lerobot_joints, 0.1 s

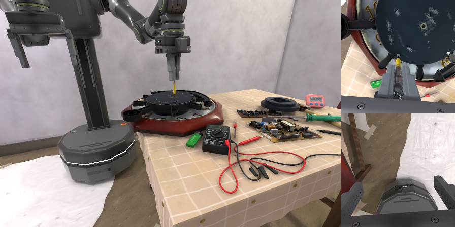R joints 55 -18 62 -6 -115 24, 599 26 782, 0 0 -100, 0 -100 0, 110. L joints 49 25 50 22 -101 18, 658 381 723, 0 0 -100, -39 92 0, 10. Torso joints 576. Camera 1150 207 795, -89 28 -36, 32 95 -3
{"right_j1.pos": 55.1, "right_j2.pos": -18.4, "right_j3.pos": 62.2, "right_j4.pos": -5.9, "right_j5.pos": -114.9, "right_j6.pos": 23.9, "right_grip.pos": 100, "left_j1.pos": 49.4, "left_j2.pos": 25.4, "left_j3.pos": 49.9, "left_j4.pos": 22.0, "left_j5.pos": -101.0, "left_j6.pos": 18.5, "left_grip.pos": 10, "t1.pos": 576.0}

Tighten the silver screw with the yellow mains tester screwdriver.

{"right_j1.pos": 55.1, "right_j2.pos": -18.4, "right_j3.pos": 62.3, "right_j4.pos": -5.9, "right_j5.pos": -114.9, "right_j6.pos": 23.9, "right_grip.pos": 100, "left_j1.pos": 49.6, "left_j2.pos": 25.4, "left_j3.pos": 49.2, "left_j4.pos": 21.8, "left_j5.pos": -100.6, "left_j6.pos": 18.3, "left_grip.pos": 1, "t1.pos": 576.0}
